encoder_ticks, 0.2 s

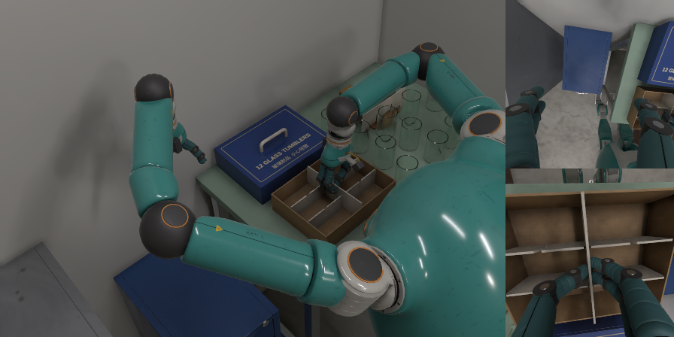R joints 94 59 -65 128 88 -87 4, 378 -96 870, 0 10 -100, 8 99 10, 0, tips 0 -8 145, 12 6 146, -12 7 146. L joints 132 72 -89 84 -67 98 -49, 540 254 1075, 0 0 -100, 0 -100 0, 126, tips 0 75 145, 12 -74 147, -12 -74 147. Torso joints 412. Base. Camera -235 689 1968, 53 -45 -72, -70 -70 -8
3114,2723,1314,3507,3044,1060,2092,0,0,-8,145,12,6,146,-12,7,146,3553,2865,1031,3006,1286,3164,1489,126,0,75,145,12,-74,147,-12,-74,147,412,0,0,2048

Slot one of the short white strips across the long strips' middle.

3106,2721,1309,3507,3033,1064,2092,0,0,5,138,12,-6,141,-12,-2,142,3553,2865,1031,3006,1286,3164,1489,126,0,75,145,12,-74,147,-12,-74,147,412,0,0,2048
